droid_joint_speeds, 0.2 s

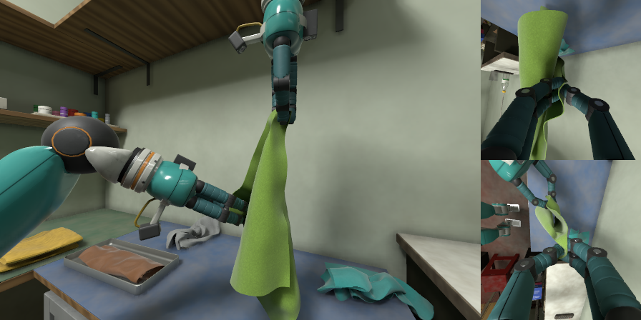R joints 123 23 -73 66 105 -95 63, 463 95 1190, 19 3 -98, 97 15 19, 0, tips 0 -3 146, 12 5 148, -12 2 146. L joints 20 35 4 133 57 -74 -90, 456 173 1028, 67 -58 -46, 64 77 -4, 0, tips 0 6 146, 12 -4 147, -12 -4 147. Torso joints 487. Base. Head 26 0. Camera 189 39 1117, 90 43 0, 43 -90 0

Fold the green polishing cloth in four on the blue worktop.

[-0.13, 0.13, 0.07, 0.12, -0.10, 0.11, -0.56, 1.00, 0.000, 0.000, 0.000, 0.000, 0.000, 0.000, 0.000, 0.000, 0.000, 0.35, 0.28, 0.07, 0.06, 0.33, -0.61, 0.52, 1.00, 0.000, 0.000, 0.000, 0.000, 0.000, 0.000, 0.000, 0.000, 0.000, 0.000, 0.000, 0.000, 0.00, 0.00, 0.00]
